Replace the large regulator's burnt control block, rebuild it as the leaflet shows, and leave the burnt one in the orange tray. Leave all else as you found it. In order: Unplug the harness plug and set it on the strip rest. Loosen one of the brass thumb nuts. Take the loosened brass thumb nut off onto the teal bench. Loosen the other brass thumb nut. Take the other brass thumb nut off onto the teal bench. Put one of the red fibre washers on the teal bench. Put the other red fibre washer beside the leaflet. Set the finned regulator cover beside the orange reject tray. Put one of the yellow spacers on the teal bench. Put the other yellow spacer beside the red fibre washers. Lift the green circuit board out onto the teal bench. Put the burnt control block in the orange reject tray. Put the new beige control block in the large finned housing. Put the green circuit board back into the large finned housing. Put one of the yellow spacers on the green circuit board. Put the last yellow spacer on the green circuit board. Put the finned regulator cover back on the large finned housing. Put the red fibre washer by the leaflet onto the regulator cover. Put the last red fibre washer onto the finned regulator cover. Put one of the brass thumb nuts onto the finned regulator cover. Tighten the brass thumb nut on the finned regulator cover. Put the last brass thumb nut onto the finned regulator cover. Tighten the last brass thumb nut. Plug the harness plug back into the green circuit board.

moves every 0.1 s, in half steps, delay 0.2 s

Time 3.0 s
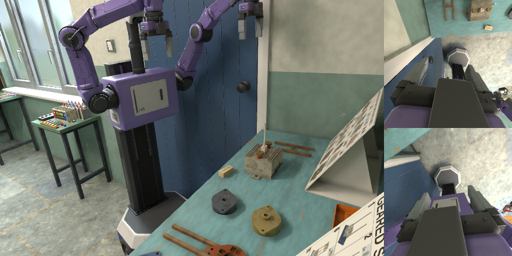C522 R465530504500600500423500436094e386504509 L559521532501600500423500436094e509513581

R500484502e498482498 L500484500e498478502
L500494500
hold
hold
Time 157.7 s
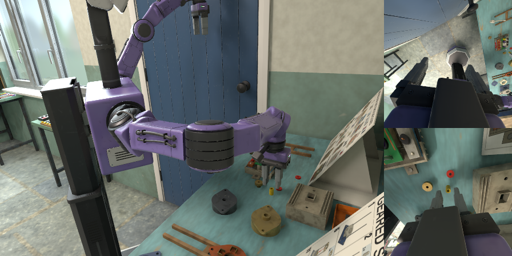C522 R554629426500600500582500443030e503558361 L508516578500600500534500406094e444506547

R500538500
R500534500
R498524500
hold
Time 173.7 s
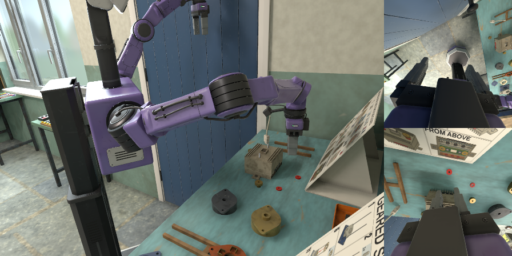C522 R579614450500600500464500407030e518543393 L508516578500600500534500406094e444506547

R514564490500516498500e509526506
R507564495e509528506
R502552498e508522503
R500530500
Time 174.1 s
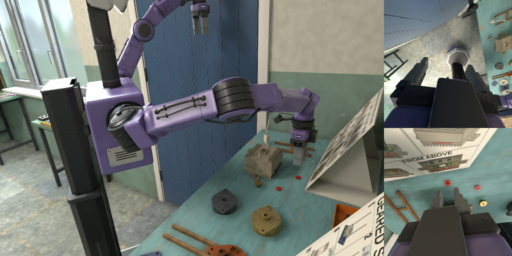C522 R584624446500600500442500419030e520546396 L508516578500600500534500406094e444506547

hold
hold
hold
hold
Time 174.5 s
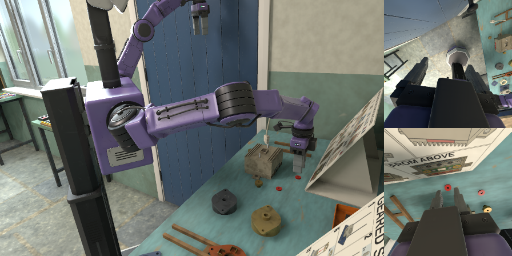C522 R584630446500600500442500418030e521549396 L508516578500600500534500406094e444506547

R500516500
R500534500
R500546500
R500544502
R500530500
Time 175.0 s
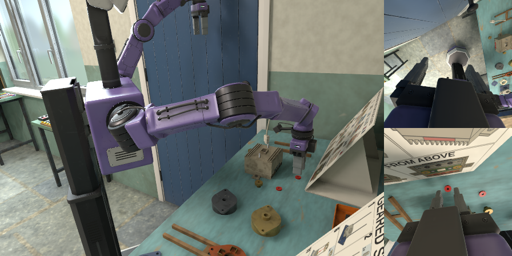C522 R584632446500600500442500418030e521550397 L508516578500600500534500406094e444506547

R500512500
hold
R500500500500500500470
hold
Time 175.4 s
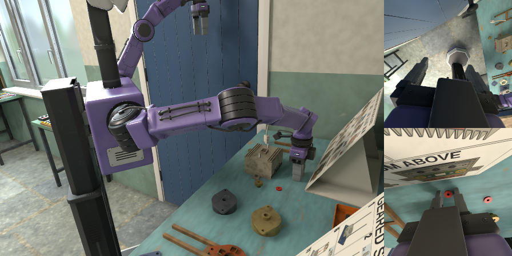C522 R584638446500600500442500418030e522553398 L508516578500600500534500406094e444506547

hold
hold
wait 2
R500472500
R500440500e492476489
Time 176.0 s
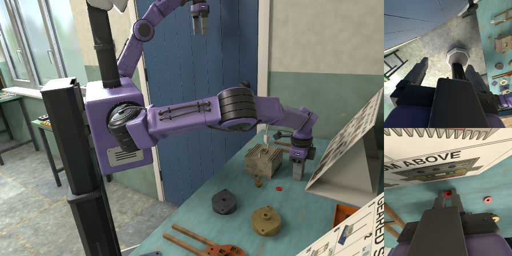C522 R584638446500600500442500418019e522553398 L508516578500600500534500406094e444506547

R500406500e488464486
R495392503500496500500e487458490
R487402516498478500500e488462496
R477428533498452502500e493478503
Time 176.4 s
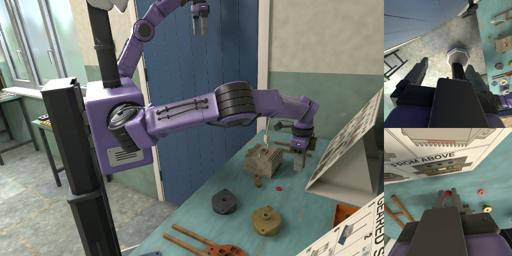C522 R584626446501600501443501418019e521549396 L508516578500600500534500406094e444506547

R463462553498418502500
R455484570500390502500
R447496577500376500500e507510517
R445500580500374500500e509518518
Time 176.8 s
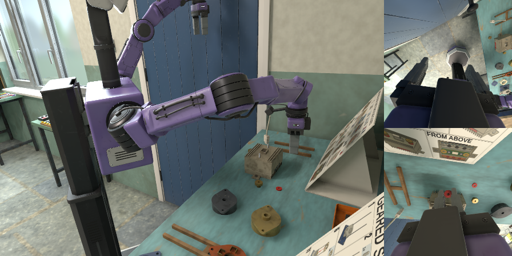C522 R579614453500600500477500403019e519544396 L508516577500600500534500406094e444506547

R445500578500376500500e511520522
R450500573500384502500e510518528
R463504555500410500500
R476508537500444500500
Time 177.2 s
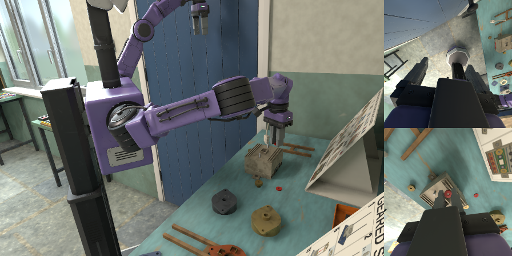C522 R568614468501600500557499418019e521546400 L508516577500600500534500406094e444506547

R489506519502474500500
hold
hold
R500500498500500500500
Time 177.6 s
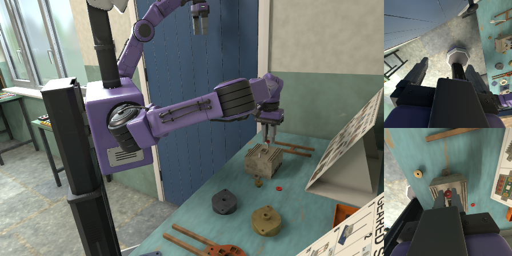C522 R564615475500600500582500442019e522548403 L508516578500600500534500406094e444506547

hold
R498502500
R498504498
R500508498
R500512498
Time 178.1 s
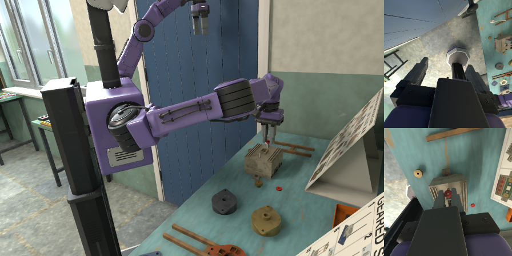C522 R564615475500600500582500442019e522548403 L508516578500600500534500406094e444506547

R500514500
R500514502
R500514500
R500512500
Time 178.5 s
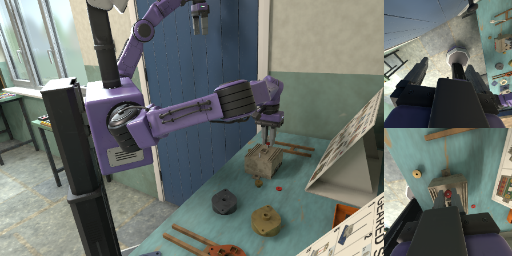C522 R564617475500600500582500442019e522549403 L508516578500600500534500406094e444506547

R498512500
R498512500
R500510500
R500506500
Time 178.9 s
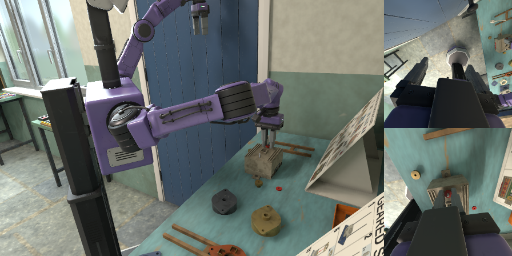C522 R564620475500600500582500442019e522550403 L508516578500600500534500406094e444506547

hold
hold
R500500500500500500515
R500500500500500500511
hold
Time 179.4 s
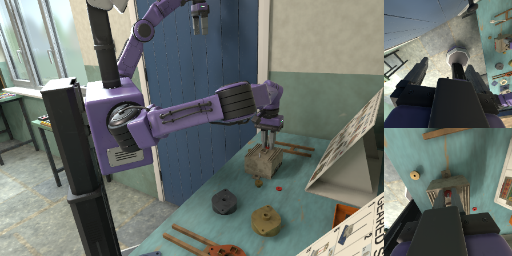C522 R564621475500600500582500442019e522550403 L508516578500600500534500406094e444506547

hold
hold
hold
R500474500e498494498
R499448496e495482493
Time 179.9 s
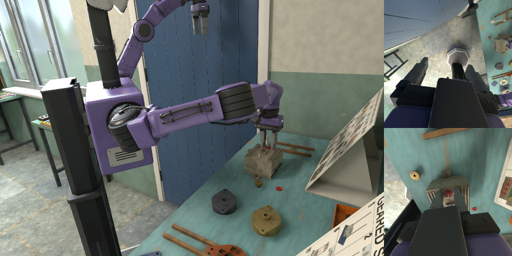C522 R564621475500600500582500442030e522550403 L508516578500600500534500406094e444506547

R499432480e491476478
R497438457
R496458424
R496480398
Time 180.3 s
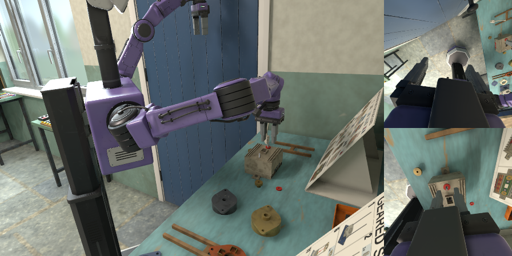C522 R564612472500600500582500442030e521548401 L508516578500600500534500406094e444506547

R496496384e469508402
R495502380e465516403
R493504379e460522409
R494512386e458524417
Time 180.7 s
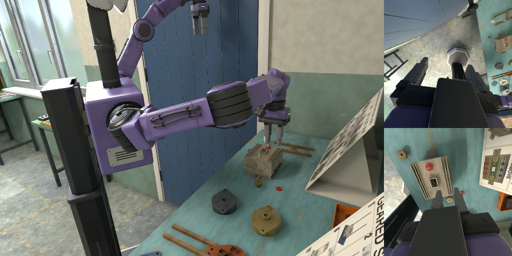C522 R563607454501600501582500442030e517546386 L508516577500600500534500406094e444506547

R496534410e467528438
R497560439e480532460
R499580469e497534483
R500586488
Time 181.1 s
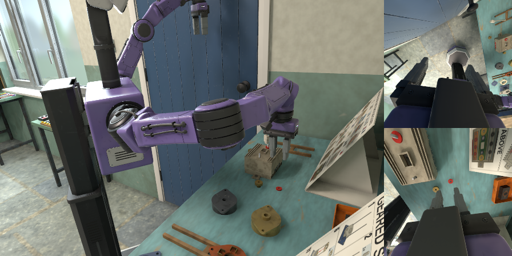C522 R562611434501600501582500442030e509550370 L508516577500600500535500406094e444506547

R498578498
R498558498
R500532500
R500512500
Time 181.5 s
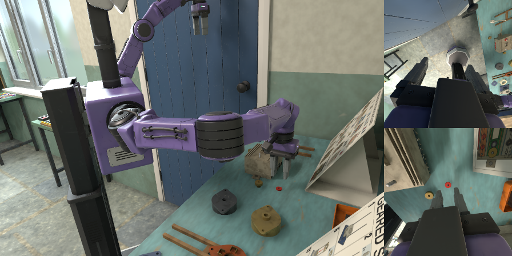C522 R562627432500600500582500442030e509556368 L508516578500600500534500406094e444506547

hold
hold
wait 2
R500518500
R500536500
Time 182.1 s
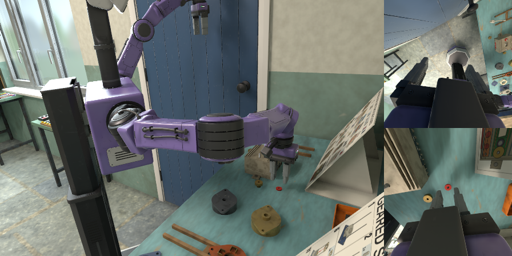C522 R562629432500600500582500442030e510557368 L508516578500600500534500406094e444506547

R500548500
R500544500
R498528500
hold
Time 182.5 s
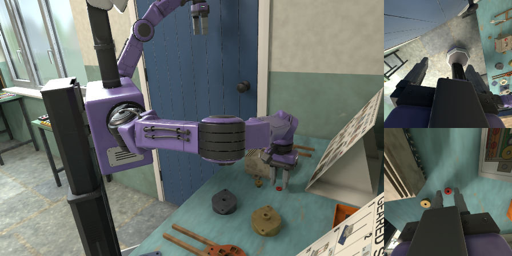C522 R562636432500600500582500442030e510559369 L508516578500600500534500406094e444506547

hold
R500500500
R500500500500500500470
hold
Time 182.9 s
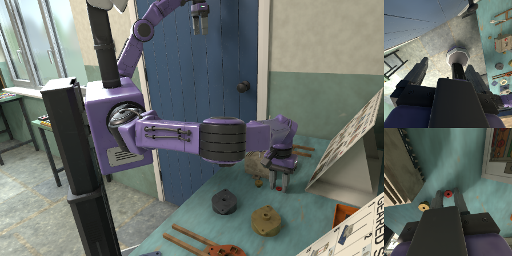C522 R562638431500600500582500442030e511559369 L508516578500600500534500406094e444506547

hold
hold
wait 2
R500476500
R500450500
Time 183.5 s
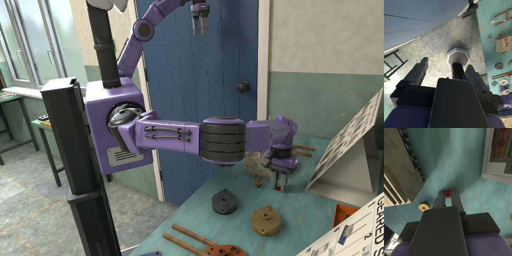C522 R562638431500600500582500442019e511559369 L508516578500600500534500406094e444506547

R500418500e491480493
R499402504e491476494
R494404513e496472501
R487420530e502470512
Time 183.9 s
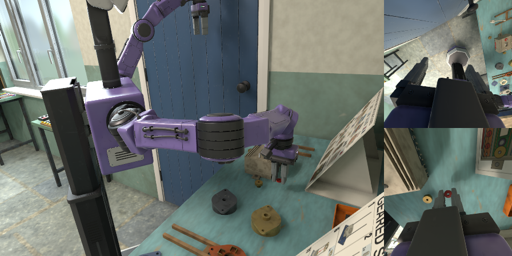C522 R562628432501600500582500442019e509557368 L508516578500600500534500406094e444506547

R475450557e514472528
R467476582e524476542
R461492593e528476553
R461498593e528482555
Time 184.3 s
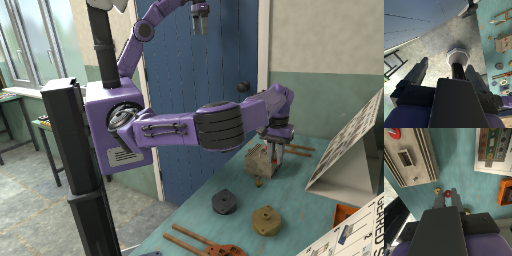C522 R559614439500600500582500442019e510552370 L508516577500600500534500406094e444506547

R468504572
R478508547
R488508522
hold
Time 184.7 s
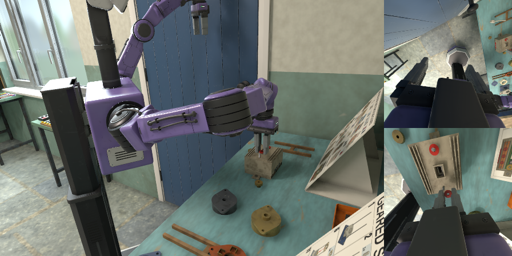C522 R552614455500600499582500442019e515548380 L508516578500600500534500406094e444506547

hold
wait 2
R500502500
R500506500
R500510500
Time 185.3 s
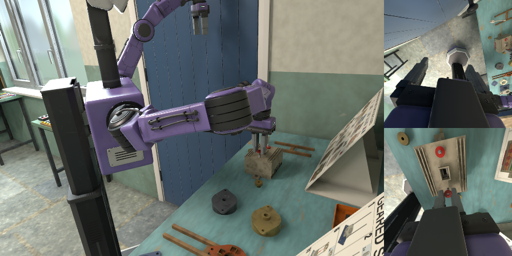C522 R551615457500600500582500442019e515548382 L508516578500600500534500406094e444506547

R500512500
R500512500
R500512500
R500512500
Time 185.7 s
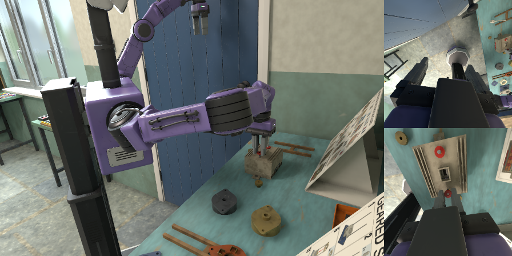C522 R551617457500600500582500442019e516548382 L508516578500600500534500406094e444506547

R500514500
R500514500
R500512500
R500508500
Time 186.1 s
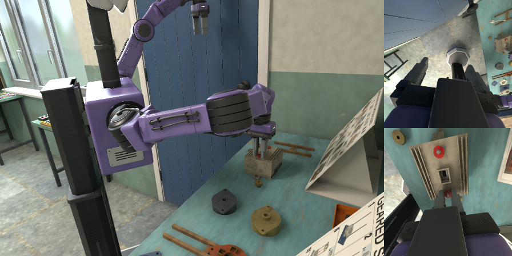C522 R551619457500600500582500442019e516549382 L508516578500600500534500406094e444506547

hold
hold
R500500500500500500515
R500500500500500500511
hold
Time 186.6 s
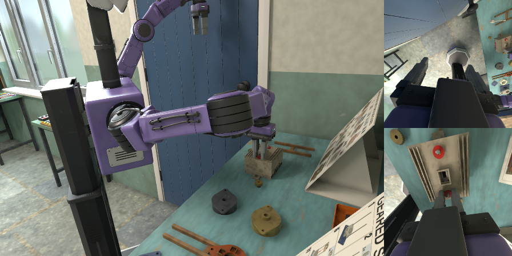C522 R551621457500600500582500442019e516550382 L508516578500600500534500406094e444506547

hold
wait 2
R500476500
R499450504500502500506e496484501
R499432518500512500500e498474514
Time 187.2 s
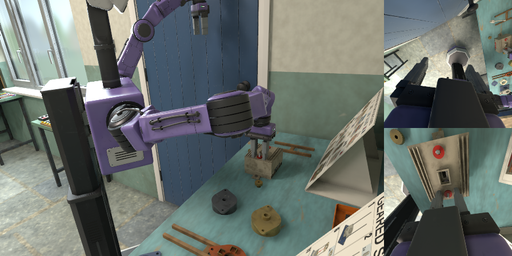C522 R551621457500600500582500442030e516550382 L508516578500600500534500406094e444506547

R500436538500526500500
R501456569500548500500
R503480596500570500500
R505496612500582500500e517468610
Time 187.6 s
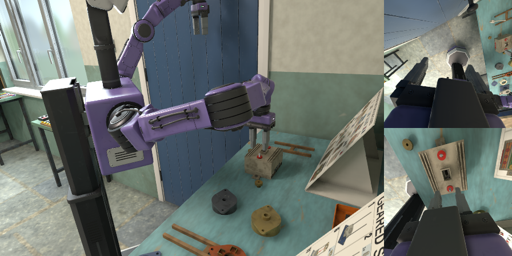C522 R551610460500600500577500436036e516545384 L508516577500600500534500406094e444506547

R504500616500584500500e512478615
R502504614500586500500e504484616
R501514608502588498500e497490611
R503536583502586498500e496502590
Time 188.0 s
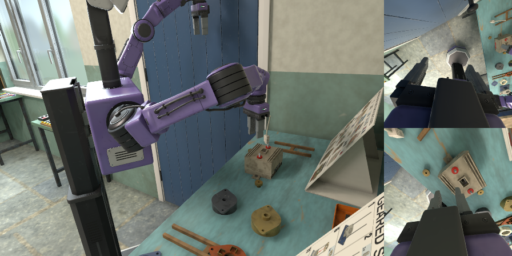C522 R552608479500600499538499407036e519538404 L508516578500600500534500406094e444506547

R501562555502584498500e498512566
R502580527502576498500e501518543
R501586508502568498500e506522527
R502574500502554498500
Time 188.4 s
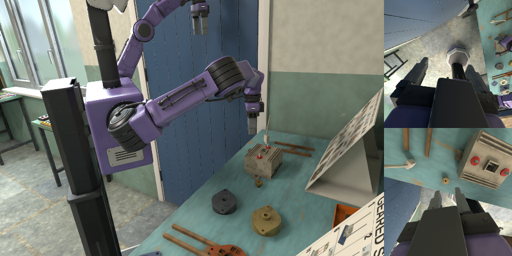C522 R552614496500600499482499402036e518538423 L508516578500600500535500406094e444506547

R500558498500542500500
R500532498500524500500
hold
hold
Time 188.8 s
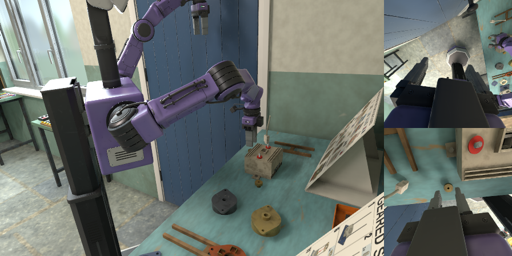C522 R553628497500600500446500416036e518542427 L508516577500600500534500406094e444506547

hold
R500514500
R500528500
R498538500
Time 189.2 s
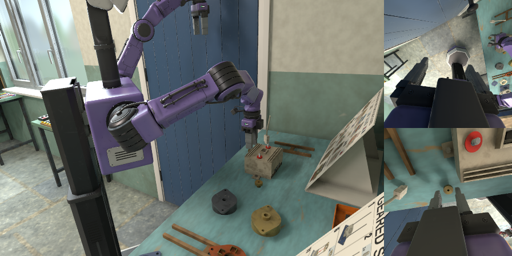C522 R552629497500600500442500418036e519542428 L508516578500600500534500406094e444506547

R498534498
R500522500
R500508500
hold
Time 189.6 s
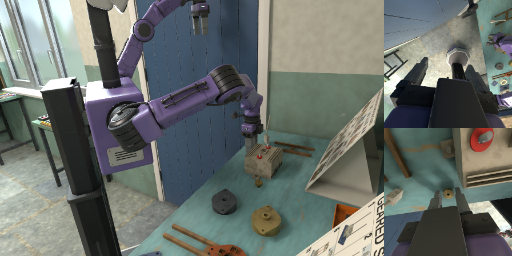C522 R552635497500600500442500418036e519545429 L508516578500600500534500406094e444506547

hold
R500500500500500500464
hold
hold
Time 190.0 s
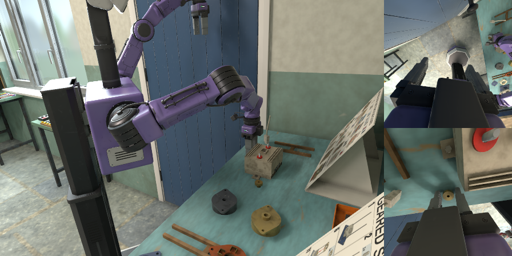C522 R552636497500600500443500418036e519545429 L508516578500600500534500406094e444506547

hold
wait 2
R500488500500472500500e504506486
R500476500500440500500e507508481
R500464498500406500500e508508473
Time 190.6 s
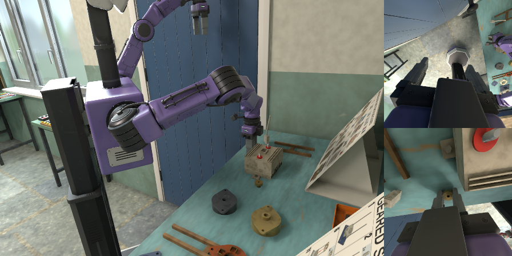C522 R552636497500600500443500418024e519545429 L508516578500600500534500406094e444506547

R500458498500386500500e508510473
R500452500500374500500e508510475
R500452500500370500500e506510477
R500452500500370500500e505510481
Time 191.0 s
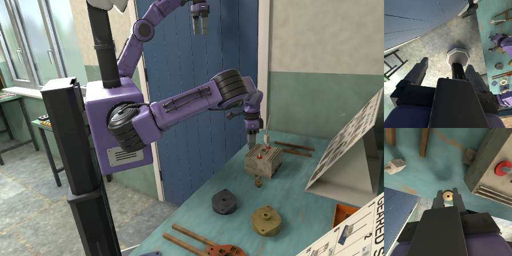C522 R552629497500600500504500400024e521547425 L508516578500600500534500406094e444506547

R500452500500372500500e505512481
R500454498498372500500e506514487
R503458494498370500500e506516487
R504464488498370500500e507520483
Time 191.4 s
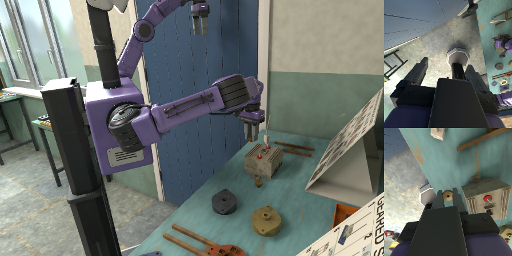C522 R552620497500600501578500437024e522549420 L508516578500600500534500406094e444506547

R509470483500372500500e507522481
R512478478500372500500e507526479
R517486470500370500500e506528473
R518492464500370500500e507532471
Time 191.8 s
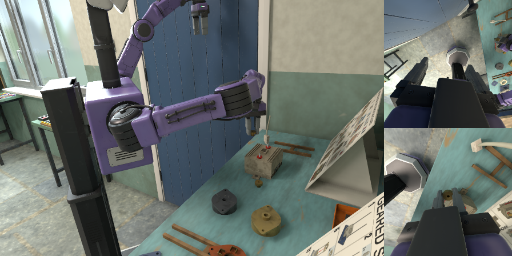C522 R554613495500600500598500518024e523552417 L508516578500600500534500406094e444506547

R520496461500370500500e505534468
R521498459500370500500e503536468
R523500457500370500500e503536470
R523500457500372500500e501536470
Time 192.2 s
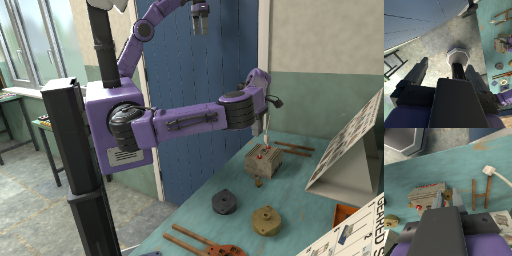C522 R557612488500600500550500587024e524558411 L508516578500600500534500406094e444506547

R521500457500372500500e500534472
R520502461500374498500e498534475
R518502464500380498500e497532479
R515504472500402500500e498526486
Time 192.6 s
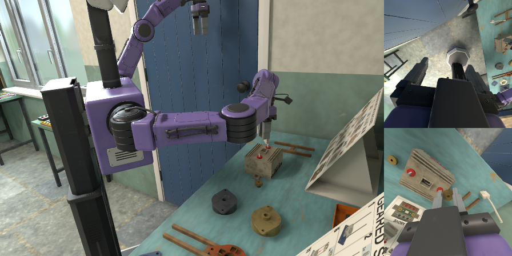C522 R562612480500600500467500595024e524565405 L508516578500600500534500406094e444506547

R509506481500430500500e498520490
R504506490498462500500
hold
R500500500500496500500
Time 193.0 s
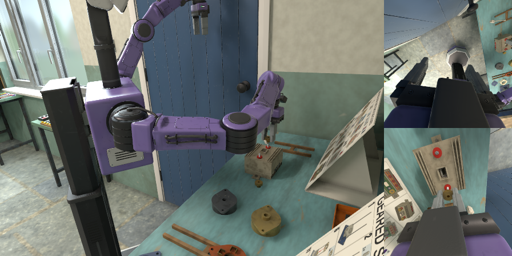C522 R564613475500600500420500560024e524571402 L508516577500600500534500406094e444506547

hold
hold
hold
R500502500
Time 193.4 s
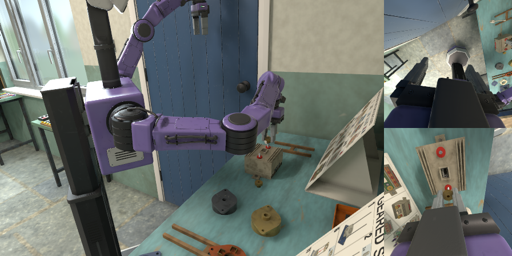C522 R564613475500600500418500557024e524571402 L508516578500600500534500406094e444506547

R498504502
R498508502
R500510500
R500512500
R500512500
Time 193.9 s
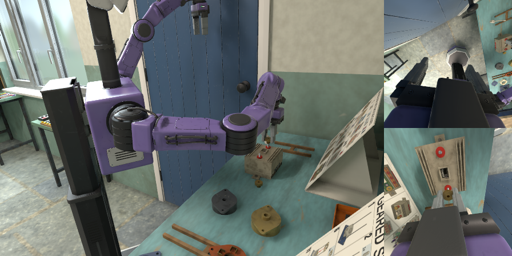C522 R564614475500600500418500557024e524571402 L508516578500600500534500406094e444506547

R500512500
R500510500
hold
hold
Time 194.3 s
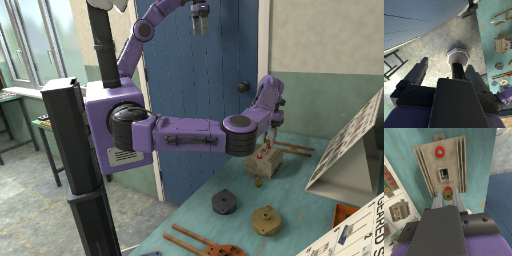C522 R564616475500600500418500557024e524573402 L508516578500600500534500406094e444506547

hold
R500500500500550500500e500492498
R500500500500600500500
R500500500500630500500e501474496
